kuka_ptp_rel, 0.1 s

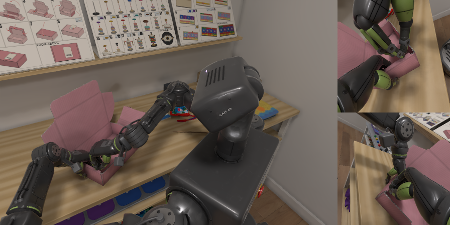R joints 90 12 -94 113 38 -74 82, 443 109 841, 22 13 -97, 86 45 25, 0, tips 14 41 124, 21 51 125, 4 50 125, -12 51 122, -28 53 110. L joints 74 43 -75 88 102 -64 -41, 509 130 774, 0 0 -100, -18 98 -1, 6, tips 14 -37 123, 20 -58 125, 4 -58 124, -13 -59 121, -28 -59 109. Torso joints 263. Base. Camera -79 387 1466, 49 -66 -57, -79 -61 2

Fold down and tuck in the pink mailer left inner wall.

R: PTP_REL {A1 -0.19, A2 -0.01, A3 -0.14, A4 -0.01, A5 -0.25, A6 0.05, A7 0.09}
L: PTP_REL {A1 0.01, A2 -0.03, A3 0.00, A4 -0.06, A5 0.02, A6 -0.03, A7 -0.02}
L: GRIP(0.0)
